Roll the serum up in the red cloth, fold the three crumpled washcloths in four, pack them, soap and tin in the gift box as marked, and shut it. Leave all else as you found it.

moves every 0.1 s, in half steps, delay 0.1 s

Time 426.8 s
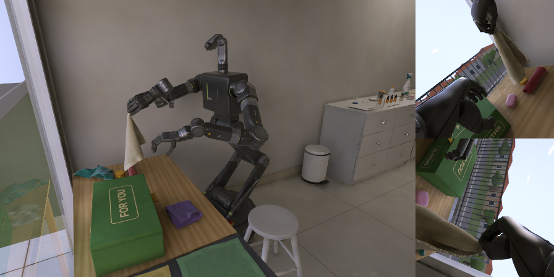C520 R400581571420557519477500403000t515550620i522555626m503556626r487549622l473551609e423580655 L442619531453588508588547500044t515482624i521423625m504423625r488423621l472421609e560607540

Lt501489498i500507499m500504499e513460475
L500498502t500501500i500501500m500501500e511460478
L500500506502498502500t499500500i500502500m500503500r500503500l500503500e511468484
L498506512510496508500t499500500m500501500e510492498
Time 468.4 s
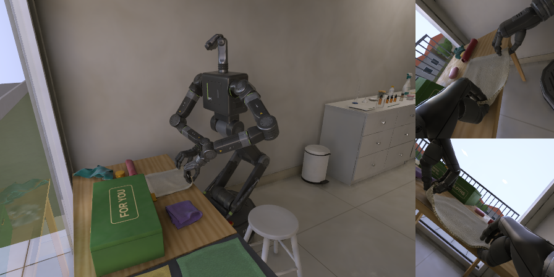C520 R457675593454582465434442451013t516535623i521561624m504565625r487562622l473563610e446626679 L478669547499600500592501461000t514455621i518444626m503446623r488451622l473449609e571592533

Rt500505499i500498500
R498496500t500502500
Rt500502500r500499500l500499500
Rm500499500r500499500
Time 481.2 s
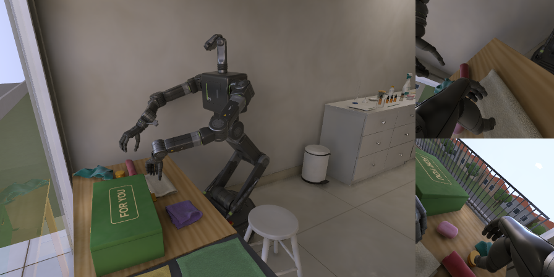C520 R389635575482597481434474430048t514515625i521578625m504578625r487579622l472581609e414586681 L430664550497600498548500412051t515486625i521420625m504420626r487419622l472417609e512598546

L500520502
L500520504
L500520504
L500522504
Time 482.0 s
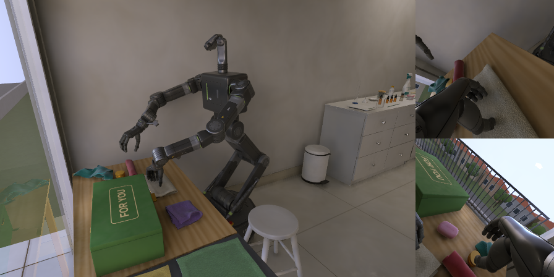C520 R389635575482597481434474430048t514515625i521578625m504578625r487579622l472581609e414586681 L430674551496600498548500412051t515487625i521421625m504420625r487419622l472417609e510601550

hold
Lt500497500i500501500m500501500r500505500l501505500
Lt501491499i500504500m500502500r500507500l501507500
Lt501486498i500507499m500504499r500506500
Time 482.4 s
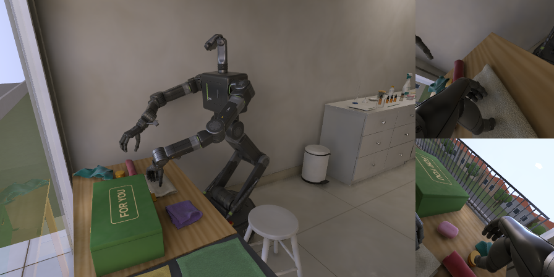C520 R389636575482597481434474430048t514515625i521578625m504578625r487579622l472581609e414586681 L430674551496600498548500412051t515486625i521421625m504420625r487422622l472420609e509601551

Lt501485498i499508499m500504499l500503500
Lt501482497i499511499m500506499r500503500l500503500
Lt501488498m500506500r500504500l500504500
Lt501489498i500509499m500506500r500505500l500505500
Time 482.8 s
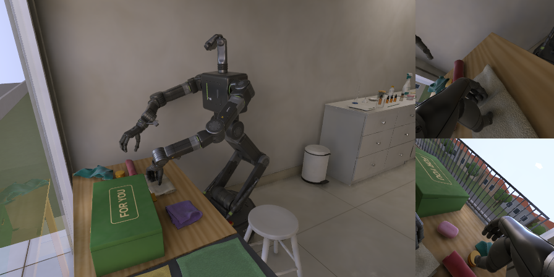C520 R389636575482597481434474430048t514515625i521578625m504578625r487579622l472581609e414586681 L429674551496600498548500412027t516469622i520429625m504426624r487427622l473425609e509601551

Lt500496499m500505500r500506500l500506500
Lt500498500i500506499m500504500r500505500l500505500
Lt500501501i500503500r500505500l500504500
Lt500497500i500505500m500503500l500503500
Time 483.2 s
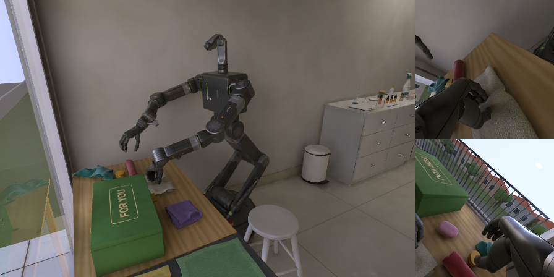C520 R389636575482597481434474430048t514515625i521578625m504578625r487579622l472581609e414586681 L429674551496600498548500412017t516464622i521434624m504431624r487433622l473432609e509601551

Lm500503500r500503500l500503500
Lt501489496i500509498m500506499r500503500l500503500
Lt501489496i500509498r500503500l500503500
Lt502482493i500512496m500507498r500503500
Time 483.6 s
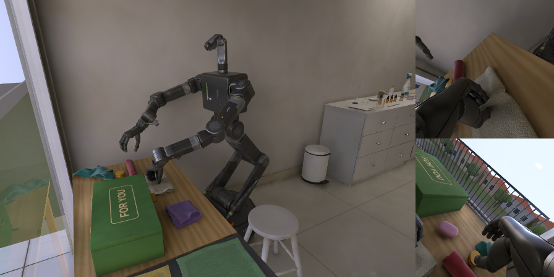C520 R389636575482597481434474430048t514515625i521578625m504578625r487579622l472581609e414586681 L429674551496600498548500412010t516461621i521437624m504436624r487438622l473436609e509601551

Li500512497l500502500
Lt502482493i499513496m500506499r500502500l500502500
Lt502482492i499514496m500506499r500502500
Lt502480491i499515495m500507498r500503500l500502500
Li500516495m501507498l500502500
Lm501507498r500503500l500502500
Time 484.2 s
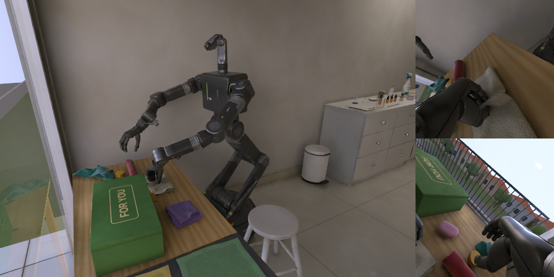C520 R389636575482597481434474430048t514515625i521578625m504578625r487579622l472581609e414586681 L429674551496600498548500412006t516460621i521438625m504438624r487441622l472440609e509601551

Lt502479491m501508498l500502500
Li499516494l500502500
Lt502478490i499517494m500508497r500502500
Ll500502500
hold
Lt502478490m500509497r500502499
hold
Li499518494
Lt502477489
Ll500501500
L504498500t502476489m500509496r500502500
L504488500i498518493
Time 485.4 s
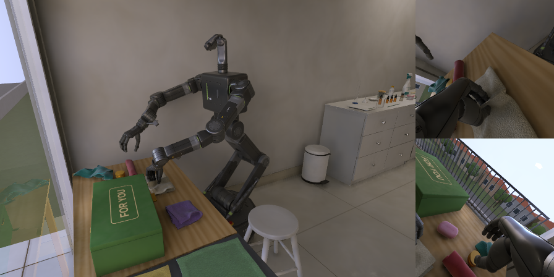C520 R389636575482597481434474430048t514515625i521578625m504578625r487579622l472581609e414586681 L429673551496600498548500412005t516460622i522439626m504440625r487444622l472444609e509601550

L504478498
L504472498t502476489l500501500
L502470502i500519493
L502470504r500501500
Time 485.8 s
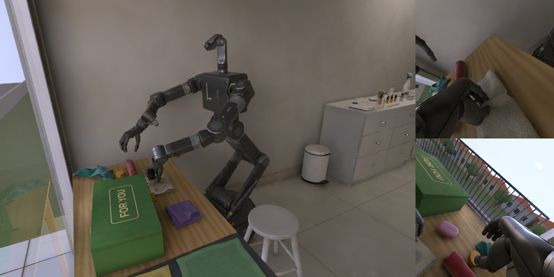C520 R389636575482597481434474430048t514515625i521578625m504578625r487579622l472581609e414586681 L430669551496600498548500412004t515459622i520439626m503441625r487446622l472444609e511600548

L502470502m501509497
L502472500t503475488
L500478500r500501500
L500486502i498520492m501509496r500502500l500501500
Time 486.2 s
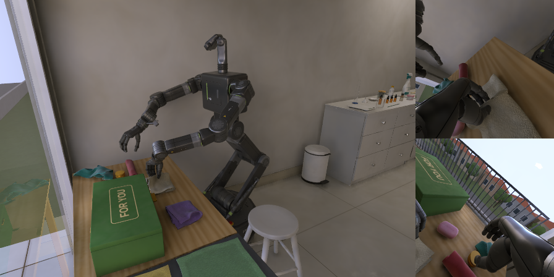C520 R389635575482597481434474430048t514515625i521578625m504578625r487579622l472581609e414586681 L430664551496600498548500412004t516459623i522439626m504442625r487446622l472445609e513598546

L502494502
hold
hold
hold
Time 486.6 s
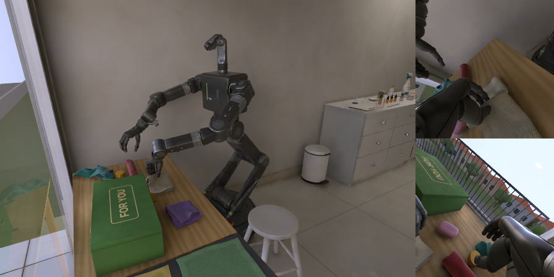C520 R389636575482597481434474430048t514515625i521578625m504578625r487579622l472581609e414586681 L430663551497600498548500412004t517459623i522440626m504442625r487448622l472446609e513598546

L506482500
L510464496500502500500e507482486
L512456494500504500500e509478482
L512458496e509480484
L512460496
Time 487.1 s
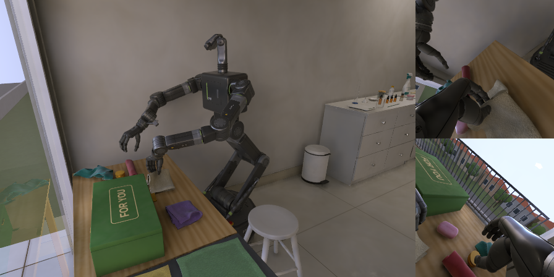C520 R389636575482597481434474430048t514515625i521578625m504578625r487579622l472581609e414586681 L432656550497600498547500412004t517459623i522440626m504442625r487448622l472446609e516595542

L512456494500502500500
L512458496
L512458496500502500500
L512458496500504500500
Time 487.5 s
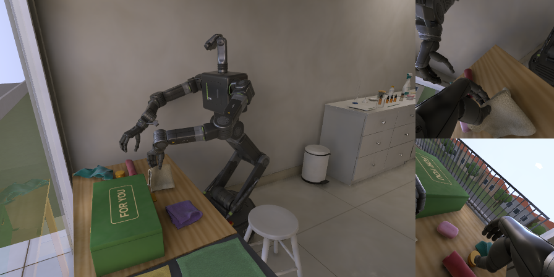C520 R389636575482597481434474430048t514515625i521578625m504578625r487579622l472581609e414586681 L434648548497600498546500411004t517459623i522440626m504442625r487448622l472446609e519591539

L512458494
L512458496
L512460496500502500500
L508474498
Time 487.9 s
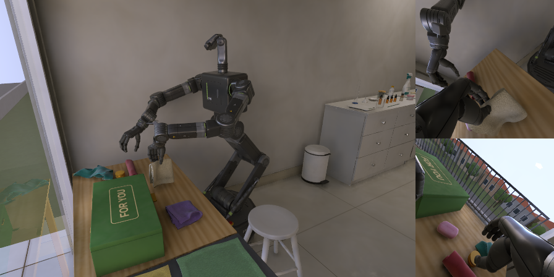C520 R389636575482597481434474430048t514515625i521578625m504578625r487579622l472581609e414586681 L436639547496600498544500410004t517459623i522440626m504442625r487448622l472446609e521588536

hold
hold
hold
hold
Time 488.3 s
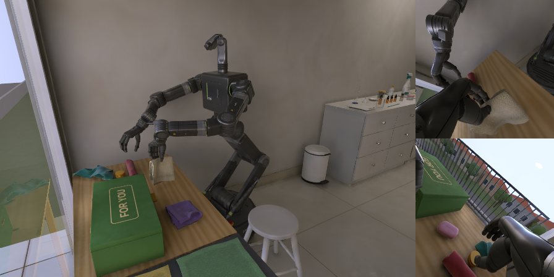C520 R389636575482597481434474430048t514515625i521578625m504578625r487579622l472581609e414586681 L437637546497600498544500410004t517459623i522440626m504442625r487448622l472446609e521588536

hold
hold
hold
hold
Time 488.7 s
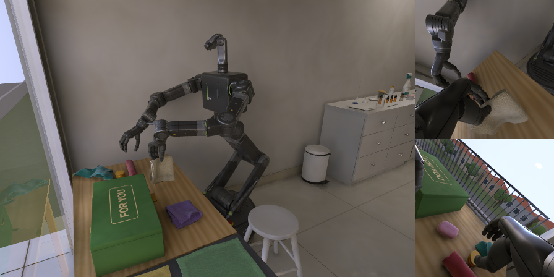C520 R389636575482597481434474430048t514515625i521578625m504578625r487579622l472581609e414586681 L437637547497600498544500410004t517459623i522440626m504442625r487448622l472446609e521588536

hold
hold
hold
hold
